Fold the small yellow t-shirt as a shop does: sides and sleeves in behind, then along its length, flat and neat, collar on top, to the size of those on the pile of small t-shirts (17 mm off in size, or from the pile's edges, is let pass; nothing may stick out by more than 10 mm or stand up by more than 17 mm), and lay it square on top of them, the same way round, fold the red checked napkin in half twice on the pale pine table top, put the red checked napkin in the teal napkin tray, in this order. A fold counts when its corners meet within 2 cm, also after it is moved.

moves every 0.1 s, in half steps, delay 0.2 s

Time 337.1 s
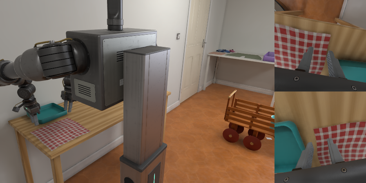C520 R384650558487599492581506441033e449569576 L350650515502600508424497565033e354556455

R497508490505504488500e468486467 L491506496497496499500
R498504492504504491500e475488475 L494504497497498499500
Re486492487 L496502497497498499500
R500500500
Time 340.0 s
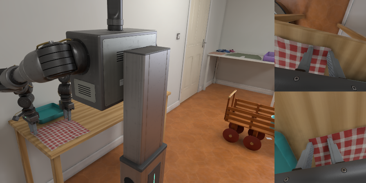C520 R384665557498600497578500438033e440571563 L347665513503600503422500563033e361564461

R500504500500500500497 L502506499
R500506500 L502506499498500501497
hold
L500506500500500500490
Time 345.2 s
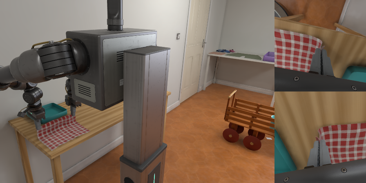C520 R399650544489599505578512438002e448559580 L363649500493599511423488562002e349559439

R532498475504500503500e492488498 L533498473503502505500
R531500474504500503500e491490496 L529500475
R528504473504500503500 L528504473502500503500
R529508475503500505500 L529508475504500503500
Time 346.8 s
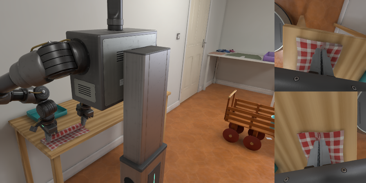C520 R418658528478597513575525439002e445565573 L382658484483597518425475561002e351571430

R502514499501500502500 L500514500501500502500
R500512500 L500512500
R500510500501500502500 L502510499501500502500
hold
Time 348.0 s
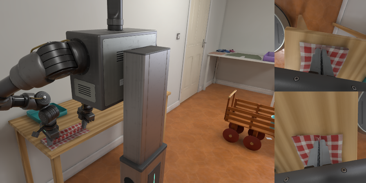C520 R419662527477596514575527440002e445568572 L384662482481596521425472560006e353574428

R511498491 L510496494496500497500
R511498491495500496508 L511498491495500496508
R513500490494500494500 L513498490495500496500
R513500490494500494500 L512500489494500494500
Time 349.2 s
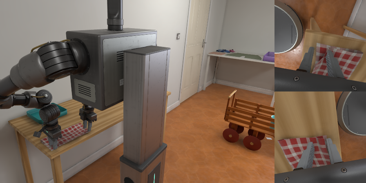C520 R426662522487599506577514438030e446569573 L391662477491599512423486562030e353573430

R500500500499500498500 L498498501499500498508
R502502499496500497500 L495496503497500495517
R502502499495500496500 L491496505496500493500
R504504500494500494500 L490498506494500494518
R504504500493500492500 L490500506494500494500
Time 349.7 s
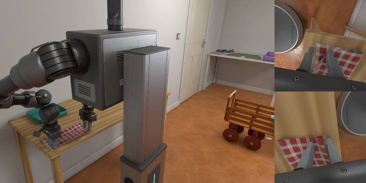C520 R426662522488599505577512438030e447569573 L390662477493599510423488562044e352572430

R504504500493500492500 L491502505493500492500
R503504498493500492500 L493506504493500492500
R503504496493500492500 L497508502493500492500
R503502498494500494500 L498508501
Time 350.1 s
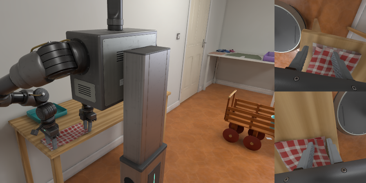C520 R426663522494600501578505438030e448569575 L388662478498600506422495563054e352571431

R503502501497500495500 L500508500497500495500
hold
hold
hold
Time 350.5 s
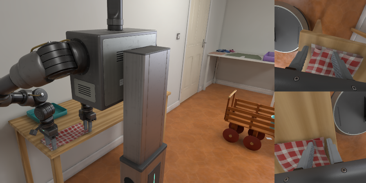C520 R427664522498600497578500437030e449569575 L388664478503600503422500563054e352572431

R502500499 L502500499
R503500498 L503500498498498501496
R505502497 L504502495
R508502498 L506502494499500503492
R507502496502500499500 L509502491499500503500
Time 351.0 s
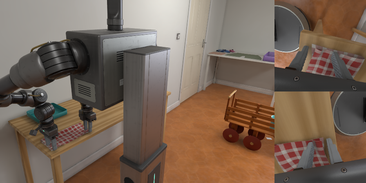C520 R427664521498600498578500437030e449569575 L388664478503600502422500562053e352572431

R509502495 L511502491499500503496
R509502495 L511502491498500501500
R509502495501500497500e493496495 L511502491498500501496
R509500495 L511502491498500501500
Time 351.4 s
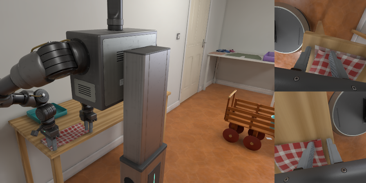C520 R429664521498600498578500437030e449570574 L390664476501600502422499562042e353573432

R508500493502500499500 L511502491498500501497
R509500495 L510500490498500501500
R509500495 L510500492
R507500496 L509500495e499494510
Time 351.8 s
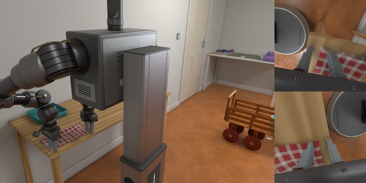C520 R431664519499600499578500437030e447570573 L392665475500600501422500562035e353574432

L507500496e498490513
R502500499
hold
hold
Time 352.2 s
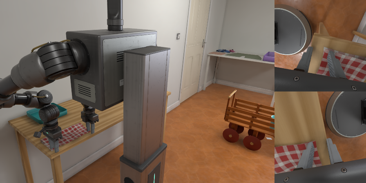C520 R432665519499600499578500437030e447570573 L394665474500600500422500562035e353573434

hold
R500496500 L500496500
R500490500502500499500 L500490500498500501500
R500484500 L500486500e495484512
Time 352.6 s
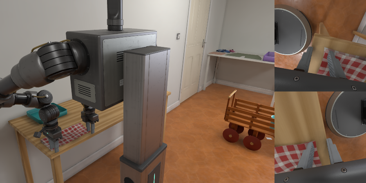C520 R432664519500600499578500437030e447570573 L394664473500600500422500562035e353573434

R502482499 L500484500e494478515
R504478503 L501482502e492476514
R505472504 L502478503500502500500e493476516
R509466509e490466510 L503478505500508500500e493476516
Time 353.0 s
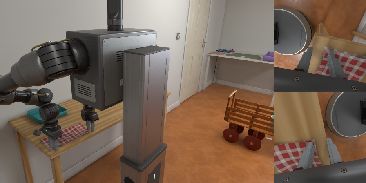C520 R432661519500600500578500437030e446568573 L394661474499600500422500562035e352569436

R517462511e487452514 L500476509500514500500e494476517
R527458519498500501500e498452526 L503476514499522498500e498466529
R537454525 L505474522499526498500e500460541
R543454533498502501500 L509474534500530500500e505462550
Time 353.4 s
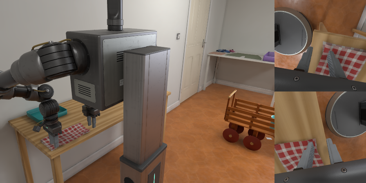C520 R435653521499600500578500438030e445559576 L394656475500600500428500569035e351563440

R548458537498500501500 L513474541500532500500e509470550
R548462537498500501500 L515476547500532500500e516482549
R545464537498500501500 L513480548500532500500e517484548
R544468538 L514488545500532500500
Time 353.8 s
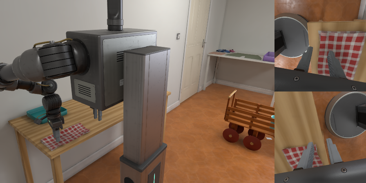C520 R444644528498600498578500437030e451553585 L396651483500600500445500583035e352557450

R542470538498500501500 L515494544500534500500
R543472540 L517498543500534500500
R543474540 L517498543500534500500
R546476541 L518500540500534500500
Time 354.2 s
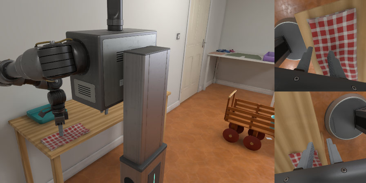C520 R453638536497600497578500437030e461547595 L399650492500600500466500594035e356555459

R546476541498500501500 L519500542500534500497
R545476544 L519500542500532500500
R546478545e581470539 L520500544500532500500
R543484540e555444529 L520500539500530500500
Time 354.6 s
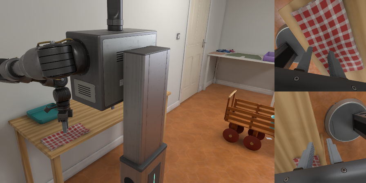C520 R462633545496600496578500437030e475543603 L403650501500600499489501599032e361554467

R536488532497500499500e519400514 L517500534500528500500
R531488531e498380501 L516502532502526499500
R529488536500500500500e514408501 L517502534502528499500
R529488536 L518500540500532500500
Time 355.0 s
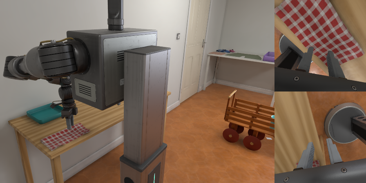C520 R471630552497600495578500437030e482526607 L407650509500600499510501600032e366553474

R532492533498500501500 L521500541500534500500
R529494527 L522500540500534500500
R521498521 L520502537501534502500
R510498510 L516504532500530500500
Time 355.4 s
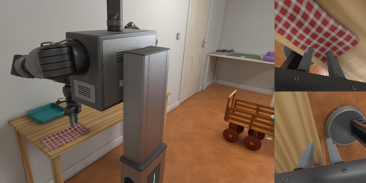C520 R477628559496600495578500437030e495520610 L411650517500600499533501594032e372552480

L511510528500526500500
R500498500 L510514526500520500500
L512520525502518499500
L510524522502514499500
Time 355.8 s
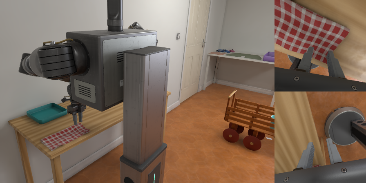C520 R478628561496600495578500437030e498520610 L414652523500600499550501586032e378552485

L509526516500512500500
L507524512501512502500
L506520510501510502500e517522502
L503518510500508500500e512524498
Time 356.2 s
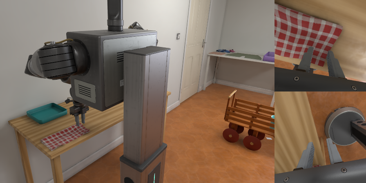C520 R478628561496600495578500437030e498520610 L416657527500600500559501581032e383555488

L504514507500506500500
L503510505500504500500
R500500500
hold
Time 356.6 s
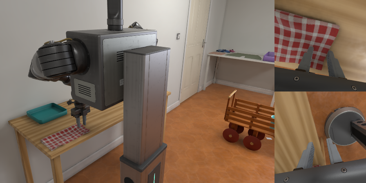C520 R478628561496600495578500437030e498520610 L417660529500600499562501578032e385559488

hold
L499504498
L499508498
L499512498502502499500
L499514498e498518492
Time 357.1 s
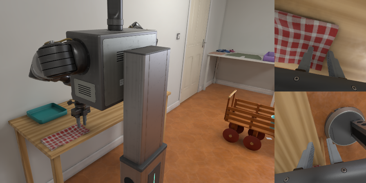C520 R478628561496600495578500437030e498520610 L417661529500600499562501578032e385559488

L499514498e500522491
L501512497e503522494
Le502514495
hold
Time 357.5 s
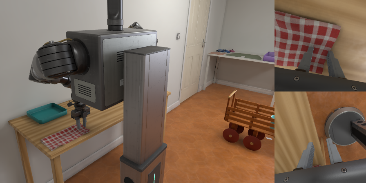C520 R478628561496600495578500437030e498520610 L416663528500600500563500578032e385563486

hold
hold
L498502501
L498504501
L500506500
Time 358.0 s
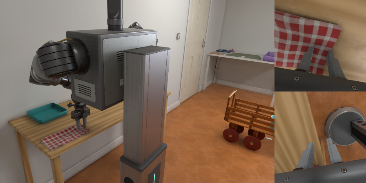C520 R478628561496600495578500437030e498520610 L416664528500600500563500578032e385564486

hold
L500504500
L500506500
L501506497
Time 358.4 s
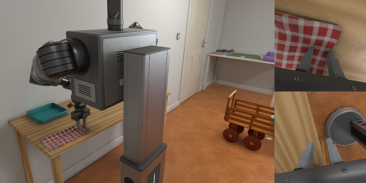C520 R478628561496600495578500437030e498520610 L416665528500600500563500578032e385564486

L501506497
hold
hold
hold
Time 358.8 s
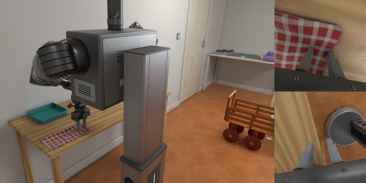C520 R478628561496600495578500437030e498520610 L416665528500600501563500578032e385565486

L499504498500500500493
L498504497
L497504495498500501490
L497506495
L496504493500500500495
hold
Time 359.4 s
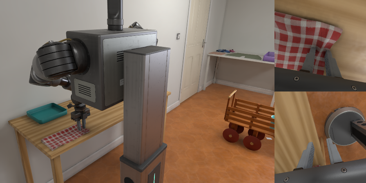C520 R478628561496600495578500437030e498520610 L416665528500600500563500578023e385565486

L494506494500500500496
L494506494498500501500
L494504494498500501495
L494504494
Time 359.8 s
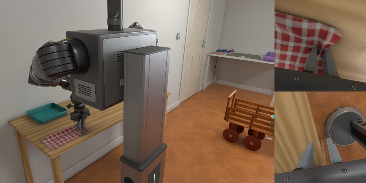C520 R478628561496600495578500437030e498520610 L416665527500600501563499578016e384565485

L494506494500500500496
L493504492
L493504492
hold
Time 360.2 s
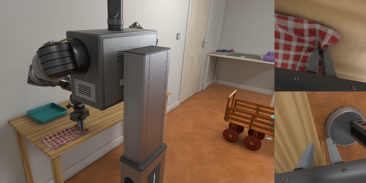C520 R478628561496600495578500437030e498520610 L415665526500600501563499578008e383565484

L496506497
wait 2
L498504497
hold
L496506497
hold
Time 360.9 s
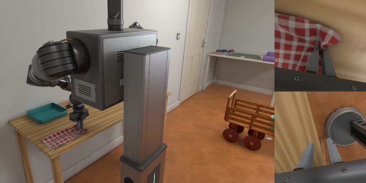C520 R478628561496600495578500437030e498520610 L415665526500600501563499578008e383565484

hold
hold
L496504497
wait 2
L499506498
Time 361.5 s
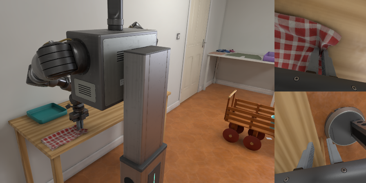C520 R478628561496600495578500437030e498520610 L415665526500600501563499578008e382565484

hold
hold
L499504498
hold
hold
L499506498
hold
hold
L499504498
hold
hold
L499506498
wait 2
L499504498
hold
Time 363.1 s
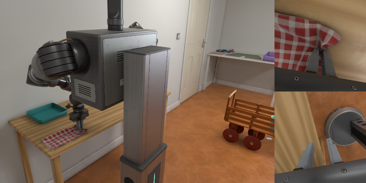C520 R478628561496600495578500437030e498520610 L415665526500600501563499578008e383565484

hold
L499506498
hold
hold
L499504498
hold
hold
L499506498
hold
hold
L499504498
hold
hold
L499506498
hold
hold
L499504498
hold
hold
L499506498
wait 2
L499504498
hold
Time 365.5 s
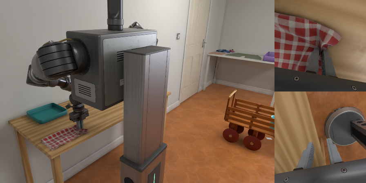C520 R478628561496600495578500437030e498520610 L415665526500600501563499578008e383565484

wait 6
L499498498
L499494498502498499500
L497488499503498498500
L496484497504500495495
L498478497508500493500
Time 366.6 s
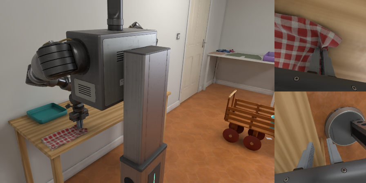C520 R478628561496600495578500437030e498520610 L414664526501600502562498578005e381564483

L497476495510500492500
L496474493510500492500
L491472489511500491500
L489472488510500490500
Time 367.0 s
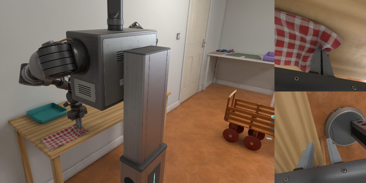C520 R478628561496600495578500437030e498520610 L414659525506600507562491578002e375562478

L488472486510500490500
L486476483511500491500
L485478481513500490500
L484480479511500491500
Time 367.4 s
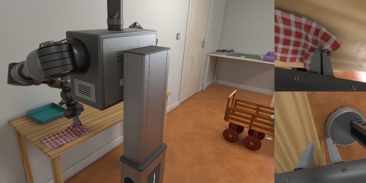C520 R478628561496600495578500437030e498520610 L411654522512598515561481577002e365560470

L483480477510500490500
L482480476510500490500
L479482475511500491500
L479486475511500491500
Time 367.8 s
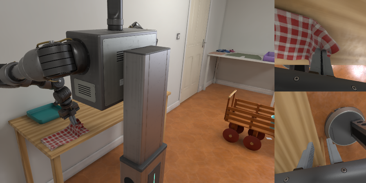C520 R478628561496600495578500437030e498520610 L408650517518596523560471575002e357559459

L478488473511500491500
L480490472511500491500
L481492474511500491500
L484494479510500492500
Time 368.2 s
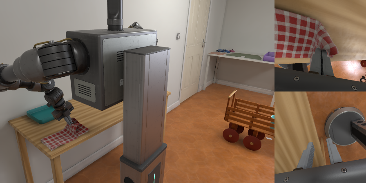C520 R478628561496600495578500437030e498520611 L403647512524592530558462572002e351559446

L486496483506500494500
L490498487504500495500
L493498492504500495500
L495500496
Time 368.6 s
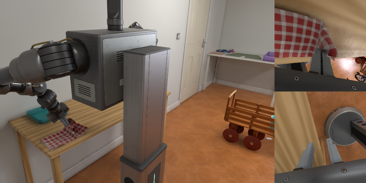C520 R478628561496600495578500437030e498520610 L400646508528590535556455570002e348560436

hold
hold
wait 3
L503498501498502501500
L506496506
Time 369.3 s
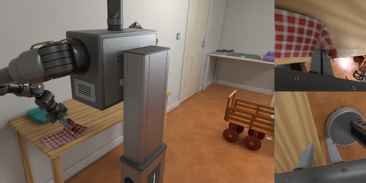C520 R478628561496600495578500437030e498520610 L400646508529589536555454570002e348561435

L509498511497502504500
L510500515496500505500e507488537
L514502517492500507500e510488547
L518504520492500507500
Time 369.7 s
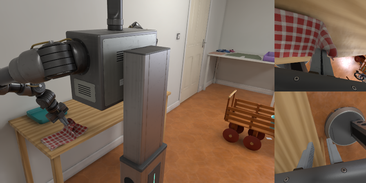C520 R478628561496600495578500437030e498520610 L401646509528590534557456570002e349559439

L522508522490500508500
L521508525490500508500
L521510525489500509500
L518512524489500509500
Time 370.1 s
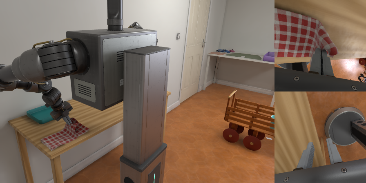C520 R478628561496600495578500437030e498520610 L405647514523593529559463572002e353559451

L518514524490500508500
L520514523490500508500
L518516520490500510500
L515518519490500510500
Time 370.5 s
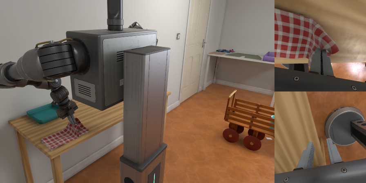C520 R478628561496600495578500437030e498520610 L408649519518596522560472575002e359559462

L515520519490500508500
L513520516490500508500
L512522514490500510500
L511524512490500510500
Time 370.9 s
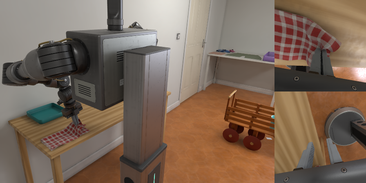C520 R478628561496600495578500437030e498520610 L412653523512598515562481576002e367560472

L510524510489500509500
L507524508490500508500
L504524507490500508500
L503522505492500507500
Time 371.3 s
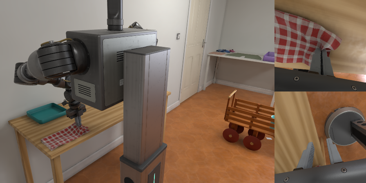C520 R478628561496600495578500437030e498520610 L414658525506600507563491577002e375562479

L504518503494500506500
L502516499494500506500
L500512500496500505500
L500510500497500504500
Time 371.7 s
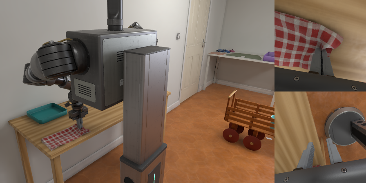C520 R478628561496600495578500437030e498520610 L415663526502600502563497578002e381564483

L500506500
hold
hold
L501502502499500498510
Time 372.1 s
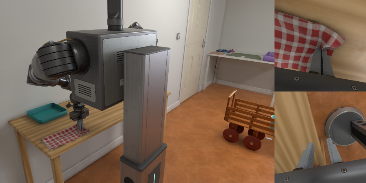C520 R478628561496600495578500437030e498520610 L415664526500600500563500578002e383564484

L503502505501498497511
L504502507
L503504505502498499512
L503502505500500500500
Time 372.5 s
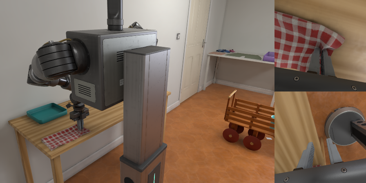C520 R478628561496600495578500437030e498520610 L415664527501600500562499578013e383565484

L505502504500500500505
L505500504
L505502504500500500505
L503500505
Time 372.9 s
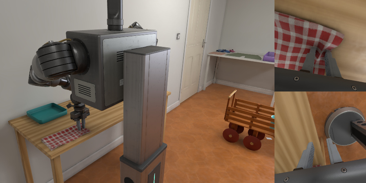C520 R478628561496600495578500437030e498520610 L416665528501600500562499578023e384565485

L505500504500500500504
L504500503
L504500503
hold
